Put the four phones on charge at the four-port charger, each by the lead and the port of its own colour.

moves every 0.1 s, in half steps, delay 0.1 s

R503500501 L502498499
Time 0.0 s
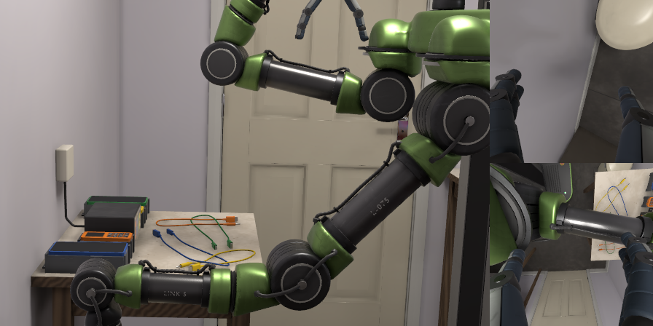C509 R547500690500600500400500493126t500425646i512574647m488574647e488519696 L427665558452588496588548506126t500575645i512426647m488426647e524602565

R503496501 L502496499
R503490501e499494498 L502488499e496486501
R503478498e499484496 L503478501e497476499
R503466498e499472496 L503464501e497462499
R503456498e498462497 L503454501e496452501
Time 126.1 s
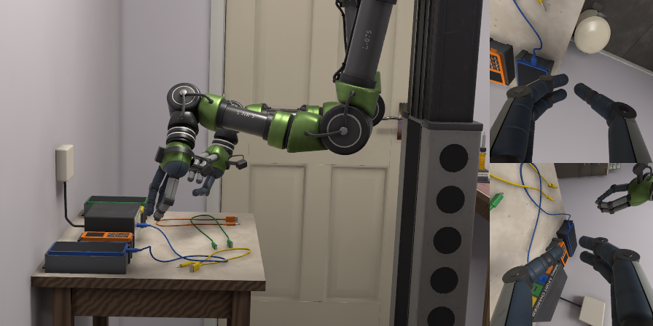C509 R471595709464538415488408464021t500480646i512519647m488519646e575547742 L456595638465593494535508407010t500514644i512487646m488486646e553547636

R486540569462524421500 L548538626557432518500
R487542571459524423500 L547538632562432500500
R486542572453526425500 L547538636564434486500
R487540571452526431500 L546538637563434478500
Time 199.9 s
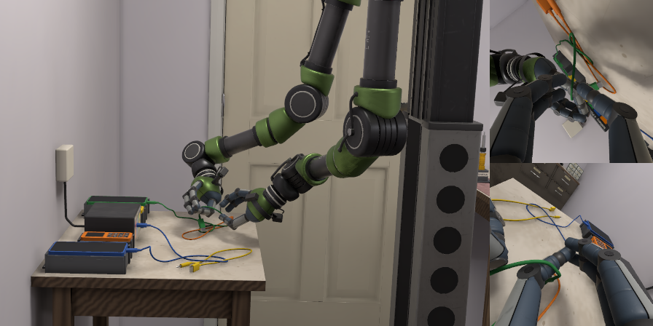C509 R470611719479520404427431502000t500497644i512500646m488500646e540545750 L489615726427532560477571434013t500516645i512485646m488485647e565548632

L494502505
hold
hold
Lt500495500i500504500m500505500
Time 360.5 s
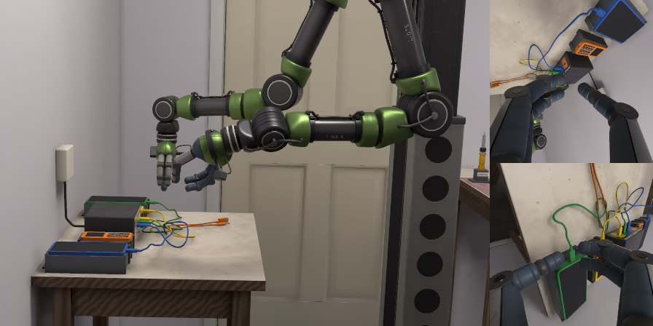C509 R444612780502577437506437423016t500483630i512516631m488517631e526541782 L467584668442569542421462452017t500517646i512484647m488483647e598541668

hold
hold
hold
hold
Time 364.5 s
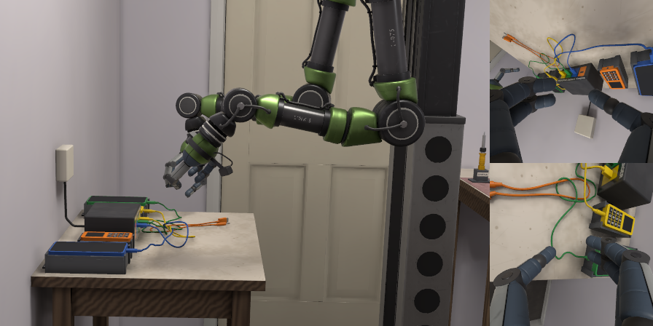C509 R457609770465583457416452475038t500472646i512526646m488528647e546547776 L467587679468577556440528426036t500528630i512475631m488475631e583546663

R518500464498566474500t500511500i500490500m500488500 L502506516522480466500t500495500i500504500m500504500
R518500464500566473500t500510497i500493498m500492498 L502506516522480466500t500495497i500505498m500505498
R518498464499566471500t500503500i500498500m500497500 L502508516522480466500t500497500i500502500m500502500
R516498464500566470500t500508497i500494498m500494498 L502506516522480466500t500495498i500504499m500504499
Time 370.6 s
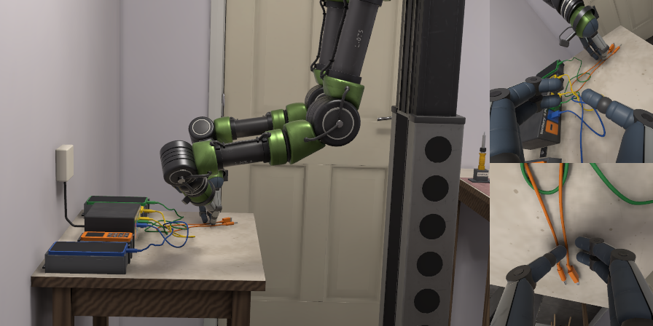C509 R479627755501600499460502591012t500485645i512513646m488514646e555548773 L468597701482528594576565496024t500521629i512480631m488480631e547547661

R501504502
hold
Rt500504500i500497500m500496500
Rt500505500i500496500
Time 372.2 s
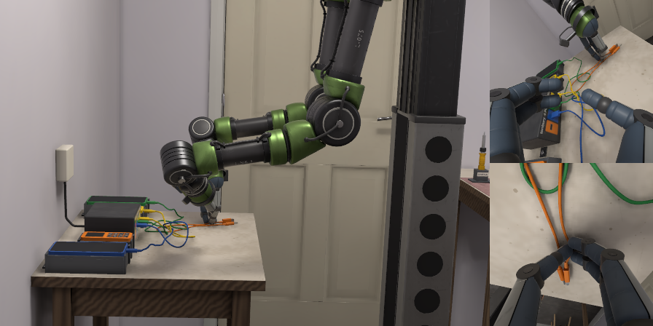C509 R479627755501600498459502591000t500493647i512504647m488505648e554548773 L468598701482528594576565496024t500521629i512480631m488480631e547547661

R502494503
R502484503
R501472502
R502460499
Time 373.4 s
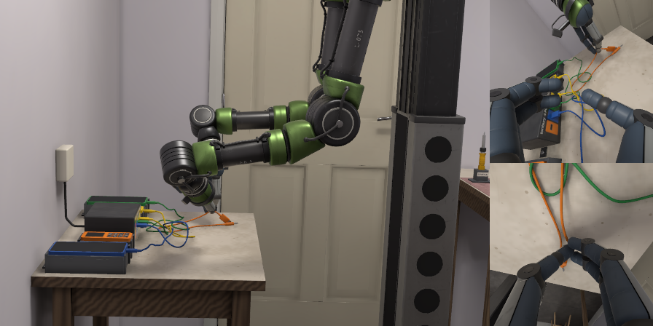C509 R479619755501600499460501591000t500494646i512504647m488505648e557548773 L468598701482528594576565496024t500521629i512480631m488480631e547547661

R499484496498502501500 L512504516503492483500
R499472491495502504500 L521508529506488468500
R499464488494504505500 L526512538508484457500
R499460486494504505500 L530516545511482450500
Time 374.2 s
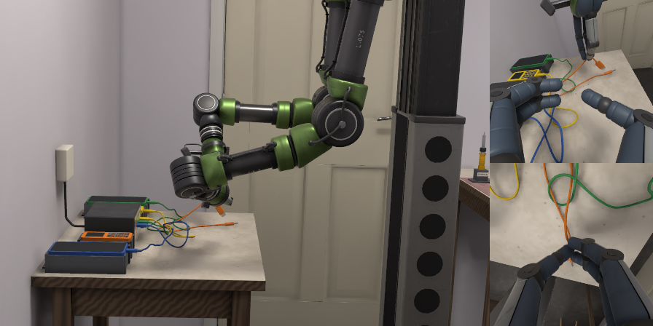C509 R478609751496600492463506593000t500495646i512504647m488505648e559548773 L475601713478529593595528514023t500521629i512481631m488480631e550547662

R496466474490506510500 L533514548511480447500
R495470476490506507500 L533516548510480446500
R497478482492506506500 L531516549510480446500
R499486488 L528516549511480447500
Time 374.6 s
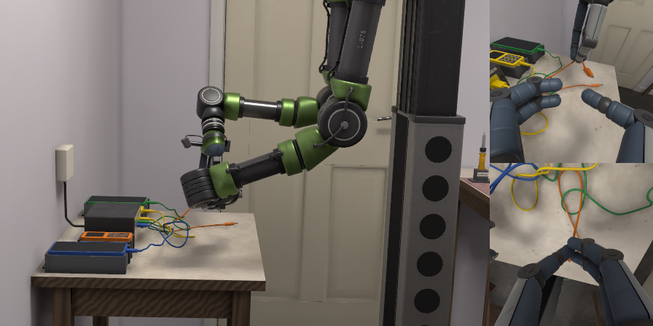C509 R476604746490599487466509594000t500495646i512503647m488505648e562548773 L480604721476530592596496526023t500521629i512481631m488480631e552547663

R502494496497502502500 L527516550511480447500
L521516549510482453500
L515516548509484461500
L508512539505490476500
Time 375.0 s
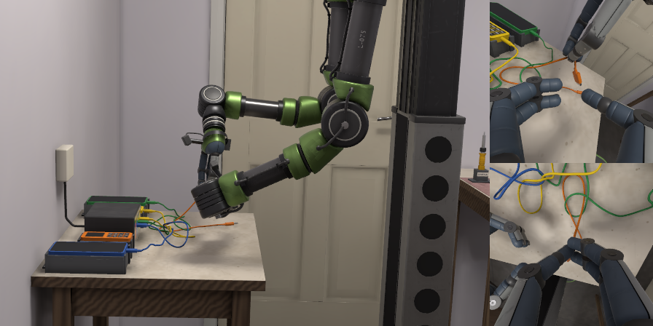C509 R476603745489598485467510594000t500495646i512503647m488505648e563548773 L484607730475532591587466536023t500521629i512481631m488480631e554548664

L502508526
L499502513
hold
L501500502500500500500
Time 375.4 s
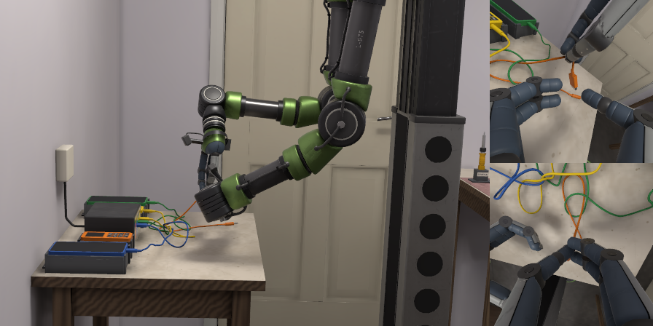C509 R476603745489598485467510594000t500495646i512503647m488505648e563548773 L484609734475533591583459538023t500521629i512481631m488480631e553547665

hold
hold
hold
hold
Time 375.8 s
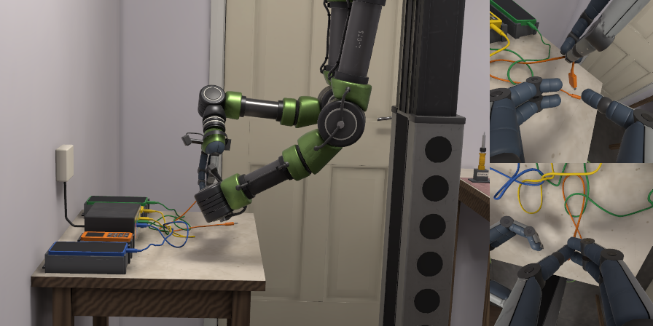C509 R476603745489598485467510594000t500495646i512503647m488505648e563548773 L484609734475533591583459538023t500521629i512481631m488480631e553547665

R502496496498496504500 L502498496501500504500
R502494493496492508500 L503496490503500508500
R507490490491486514500 L504494485503500515500
R508488487487480517500 L503494480504502519500
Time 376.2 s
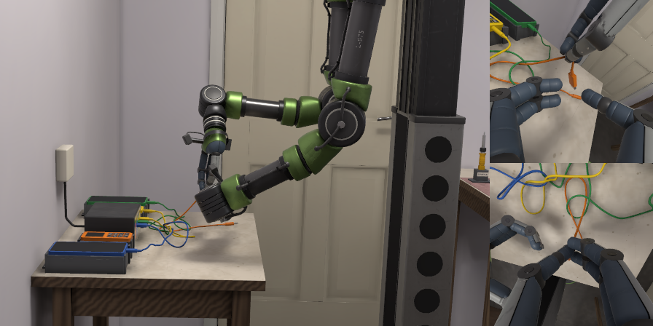C509 R476602745487598484464511593000t500495646i512503647m488505648e564548773 L484608734474531591584461538023t500521629i512481631m488480631e553547665

R509488486485476521500 L503492480505502521500
R509486486484476522500 L502494479507502522500
R509488486484476522500 L502494479505502524500
R509486486484476522500 L502494479505502524500
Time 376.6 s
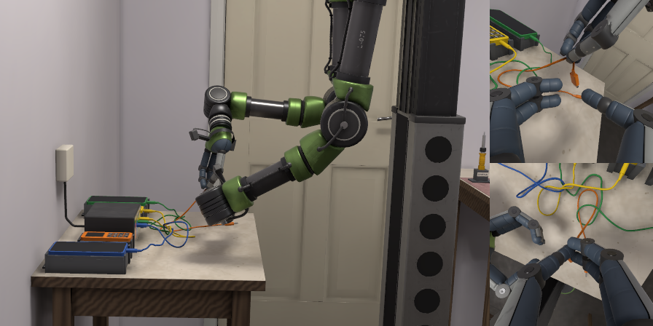C509 R477600742478594473451514586000t500495646i512503647m488505648e567548773 L484607730471525592589470536023t500521629i512481631m488480631e554547664

R509488486484476522500 L501492484505502524500
R509488486484476522500 L499494488505502524500
R509488486485476521500 L496494495505502524500
R508488487485476521500 L496496501507502522500
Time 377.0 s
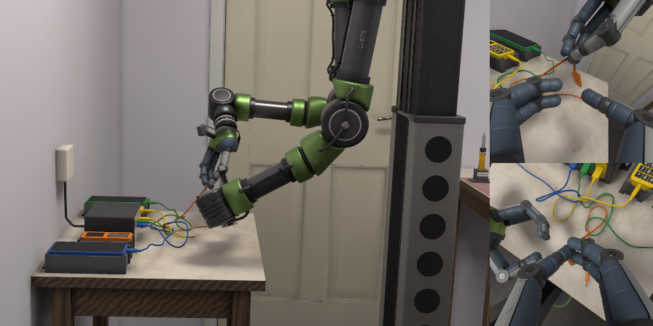C509 R478598739471587460438514577000t500495646i512503647m488505648e570548773 L484606727469518593592482534023t500521629i512481631m488480631e554547664

R508490487485476521500 L495498504504502519500
R506490488484476522500 L496498505503502515500
R507492490486480518500
R505494494491484514500 L501498502501500504500
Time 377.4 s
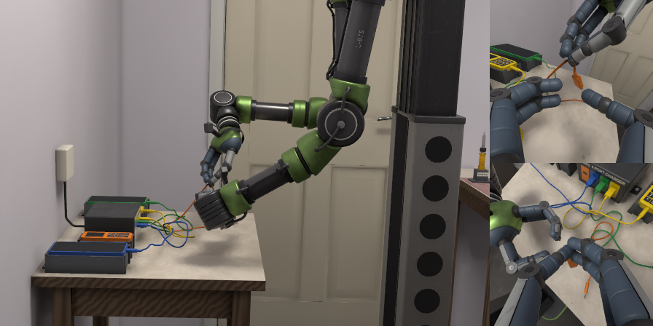C509 R479596737467579449426512566000t500495646i512503647m488505648e571547773 L483606728469512594594491533023t500521629i512481631m488480631e552547664

R504496495
R503496498498496504500
hold
hold
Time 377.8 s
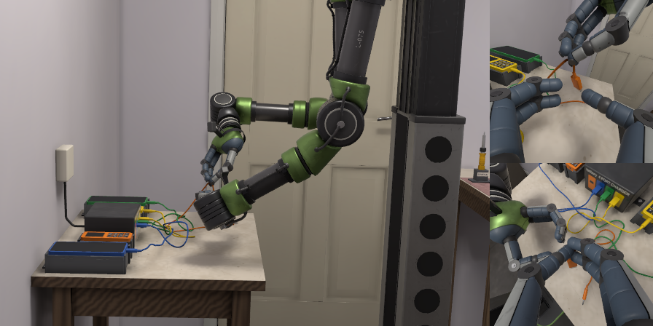C509 R480595736466576444422510561000t500495646i512503647m488505648e571547773 L483606728468512594594492533023t500521629i512481631m488480631e552547664

R502500499
hold
hold
hold
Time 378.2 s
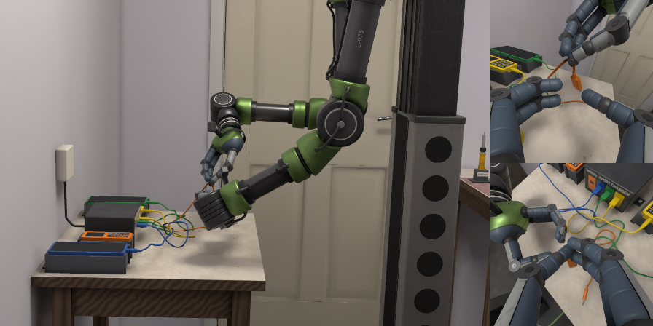C509 R480595736466576444422510561000t500495646i512503647m488505648e571547773 L483606728468512594594492533023t500521629i512481631m488480631e552547664

hold
L502500503503496498500
L501500509507490492500t500498499i500502499m500502499
L503502515512482486500t500499500i500501500m500501500
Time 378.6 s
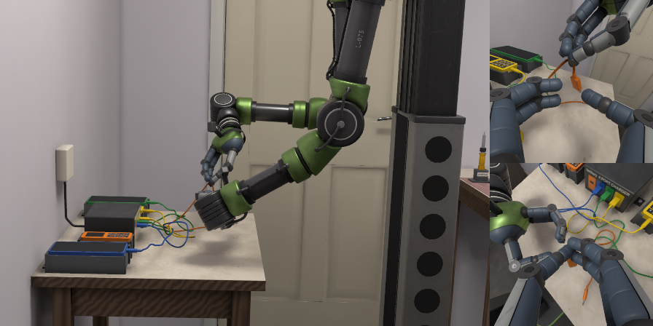C509 R480595736466576444422510561000t500495646i512503647m488505648e571547773 L483606728467511594594491534023t500521629i512481631m488480631e552547664

L504502519517476483500
L505502524521470477500
L504502526521468477500
L502502526519470479500
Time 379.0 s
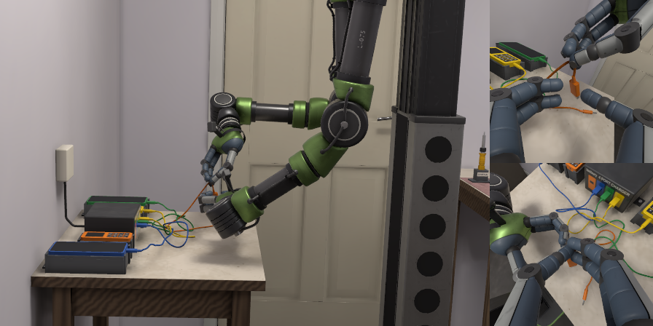C509 R480595736466576444422510561000t500495646i512503647m488505648e571547773 L483606732455506589586478545021t500520629i512482631m488481631e554548664

L499502526516474481500
L495502524512484486500
L494502522
L493500518503496498500
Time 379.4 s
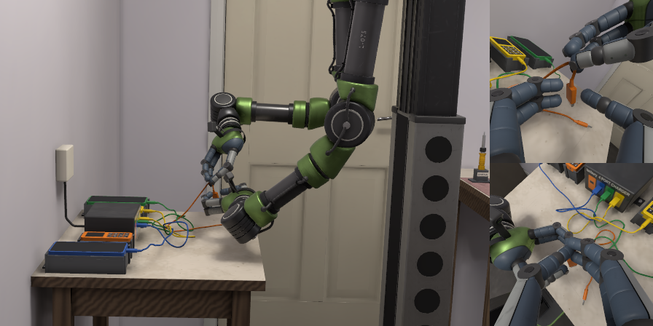C509 R480595736466576444422510561000t500495646i512503647m488505648e571547773 L482606736444504583577464554021t500520629i512482631m488481631e557548665

L494500512
hold
L500498503
hold
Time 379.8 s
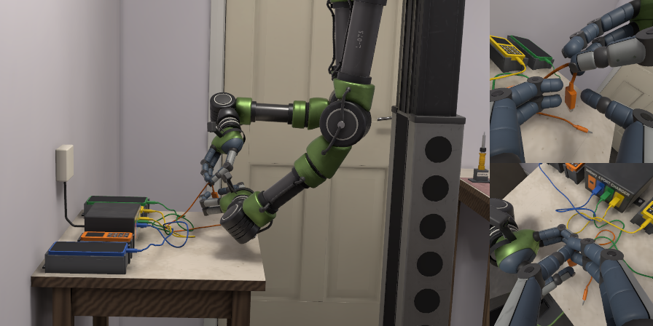C509 R480595736466576444422510561000t500495646i512503647m488505648e571547773 L481607738443504582576464554021t500520629i512482631m488481631e555548665

Lt500496500i500504500m500504500
Lt500495500i500505500m500505500
Lt500495500i500505500m500505500
Lt500495500i500505500m500505500
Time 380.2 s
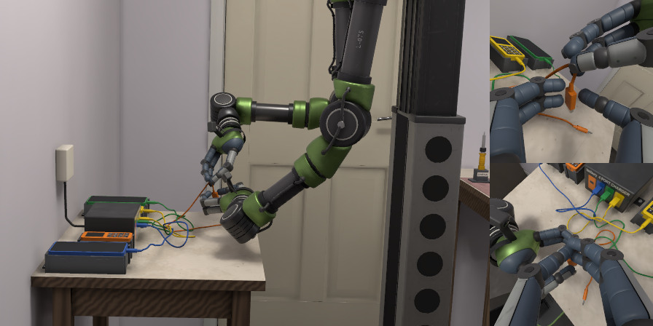C509 R480595736466576444422510561000t500495646i512503647m488505648e571547773 L481607738443504582576464554014t500516629i512485631m488485631e555548665

Lt500495500i500505500m500505500
Lt500495500i500505500m500505500
Lt500495500i500501500m500505500
Lt500501500m500502500
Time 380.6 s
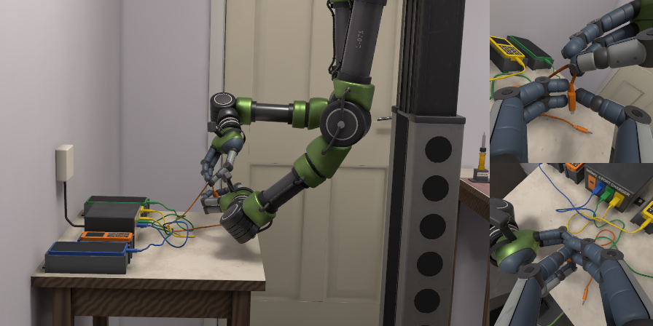C509 R480595736466576444422510561000t500495646i512503647m488505648e571547773 L480607738443504582576464554005t500511630i512489631m488490631e555548665

Lt500498498i500503498m500501498
Lm500501498
hold
hold
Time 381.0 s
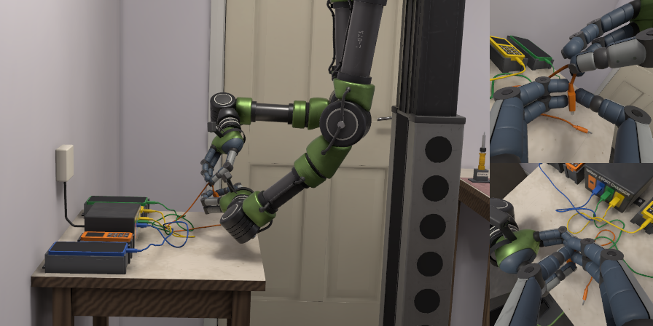C509 R480595736466576444422510561000t500495646i512503647m488505648e571547773 L480607738443504582576464554004t500511629i512490631m488490630e555548665

L500500497488492507500
L498502497475482513500
L498502494467474519500
L499500491465470520500
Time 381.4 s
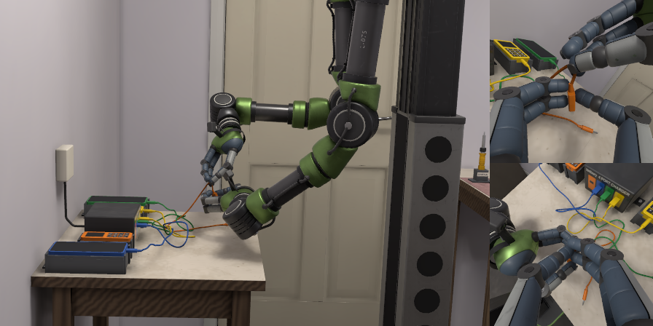C509 R479595736466576444422511561000t500495646i512503647m488505648e571547773 L480607738438508578574472561004t500511629i512490631m488490630e559548664

L499498491465470520500
L497498490464470519500
L497498492464470519500
L497498492464470519500
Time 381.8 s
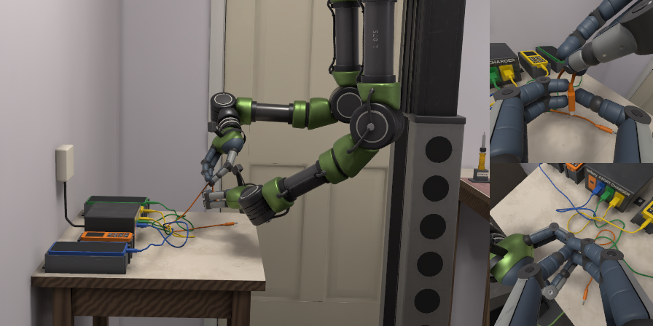C509 R480595736466576444422510561000t500495646i512503647m488505648e571547773 L479607736424515563563495577004t500511629i512490631m488490630e571548660

L499498491465470520500
L499498491465470520500
L500496490464470519500
L499496491463470520500
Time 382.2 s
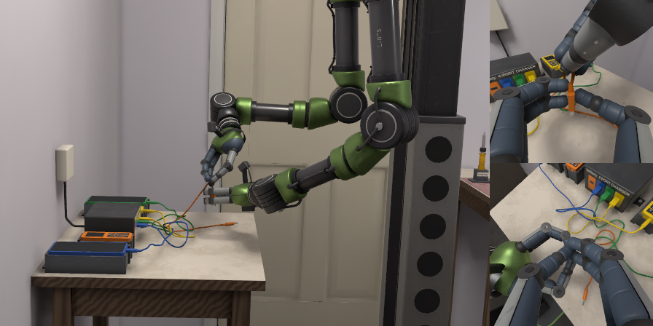C509 R480595736466576444422510561000t500495646i512503647m488505648e570547773 L478607735413517546548518586004t500511629i512490631m488490630e577547654

L500496490463470520500
L499496491467472519500
L501496494477480512500
Lt500499500i500502499
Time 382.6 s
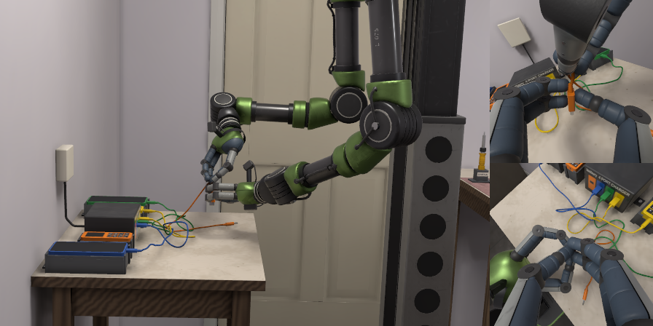C509 R480595736466576444422510561000t500495646i512503647m488505648e570547773 L477606733405514527530541586004t500511629i512490631m488490630e577546650

L502498499494496502500i500501500
L502500499t500501500i500499500m500499500
Lt500502500i500498500m500497500
Lt500504500i500496500m500496500
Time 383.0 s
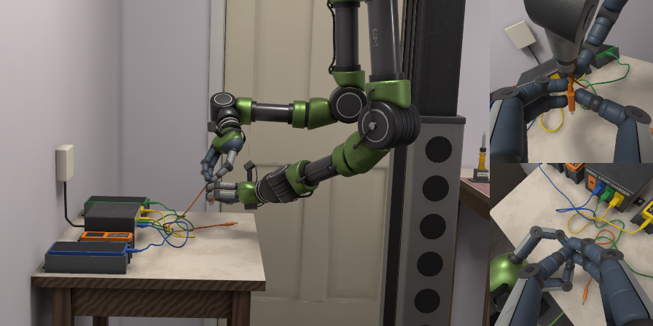C509 R480595736466576444422510561000t500495646i512503647m488505648e571547773 L477606732404513523527545585005t500512629i512489631m488489630e576546650

Lt500505500i500495500m500495500
Lt500508500i500492500m500493500
Lm500494500
hold
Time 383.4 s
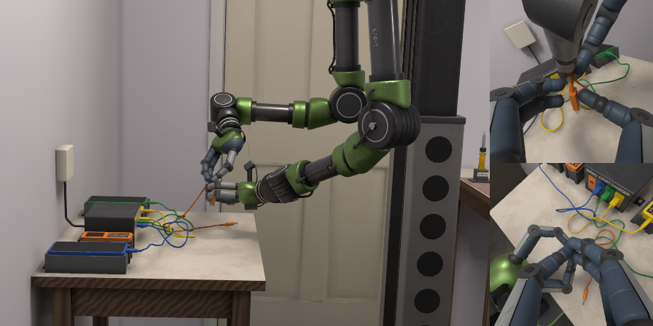C509 R480595736466576444422510561000t500495646i512503647m488505648e571547773 L477606732404514523527545585018t500519629i512483631m488483630e576546650

hold
L503496500503502500500
L506494498503508498500
L512494496502516493500
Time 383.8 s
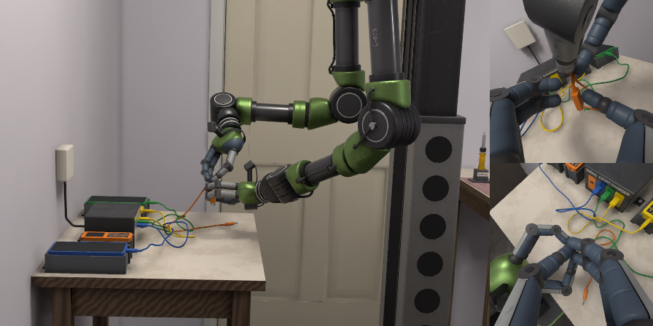C509 R480595736466576444422510561000t500495646i512503647m488505648e571547773 L477606732404513524528544585024t500521629i512480631m488480630e576546650

L515498494501520492500
L517500493501528487500
L514498492501540484500
L509496491502550479500
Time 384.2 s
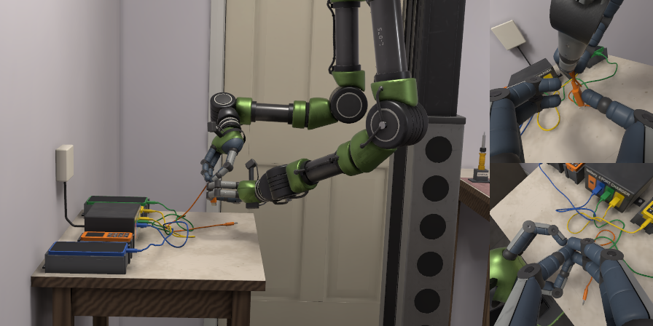C509 R480595736466576444422510561000t500495646i512503647m488505648e570547773 L480606732409518537541541581024t500521629i512480631m488480630e579546649

L505496489502556476500
L500496490504558475500
L499496491504560475500
L497496492504560475500
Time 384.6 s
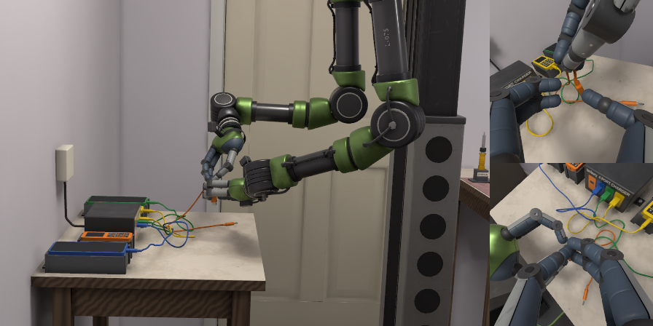C509 R480595736466576444422510562000t500495646i512503647m488505648e571547773 L480605731428529564570532564024t500521629i512480631m488480630e581546655

L495496494504560475500
L495496494504560475500
L495494494506560474500
L495492494505550479500
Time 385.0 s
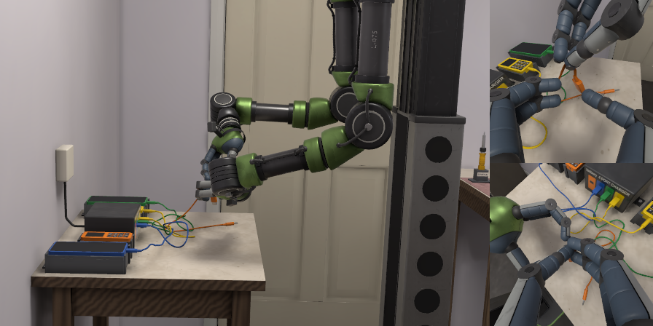C509 R480595736466576444422510562000t500495646i512503647m488505648e571547773 L480606730459535584591519536024t500521629i512480631m488480630e567548662

L496494498503532488500
L501496502501516494500
hold
hold
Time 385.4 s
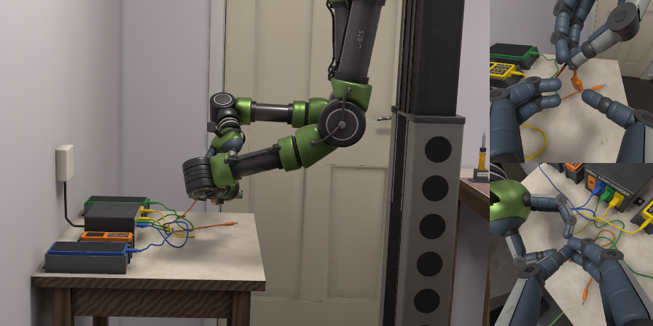C509 R479595736466576444422510561000t500495646i512503647m488505648e571547773 L480605730478536591598511519024t500521629i512480631m488480630e553547664

hold
L500498500
hold
L498498501
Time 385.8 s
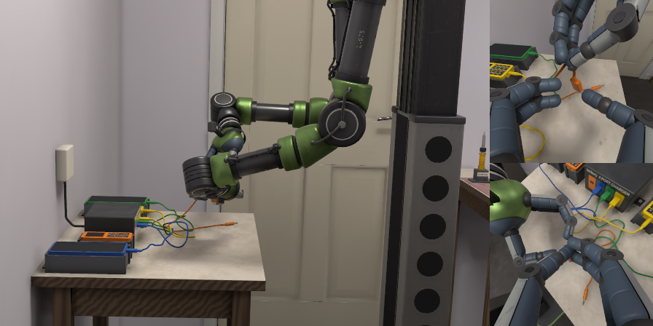C509 R480595736466576444422510561000t500495646i512503647m488505648e571547773 L480605730479537591598511519024t500521629i512480631m488480630e553547664

hold
hold
hold
R503506498 L500502497498502501500
R502516493 L502504493497504502500
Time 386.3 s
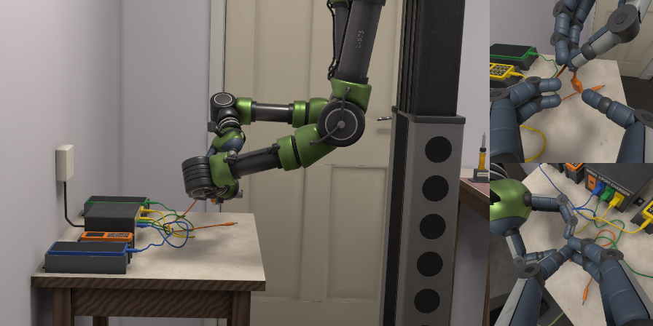C509 R480595736466576444422510561000t500495646i512503647m488505648e571547773 L480605730479537591598511519024t500521629i512480631m488480630e553547664

R502530489 L503508490495506504500
R501540484 L505510486494508505500
R501546482 L505512484489510505500
R502548479 L505512484489512505500
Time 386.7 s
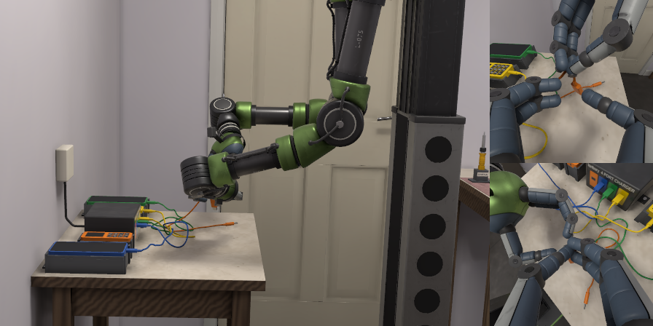C509 R480600734466576444422511561000t500495646i512503647m488505648e570547773 L480606729481538590598513515024t500521629i512480631m488480630e552547664

R502548479 L507512485488512507500
R501548482 L507514485488512507500
R502540489 L506516488488512507500
R504530495 L506516491488514507500
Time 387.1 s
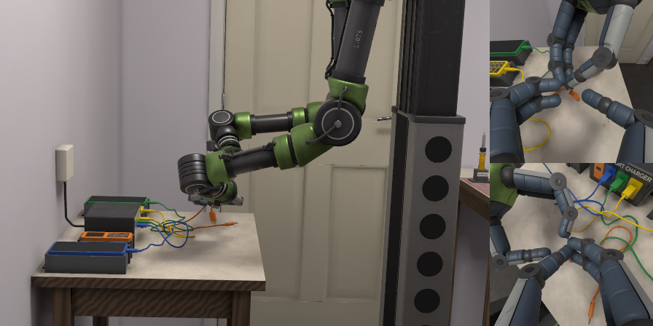C509 R479608731466576444422511561000t500495646i512503647m488505648e569548773 L481609726485544589598517508024t500521629i512480631m488480630e551547665

R505520504 L506516498488514507500
R508514507 L506516501486514508500
R511510512 L506516505487514509500
R513504515 L508516507487514509500
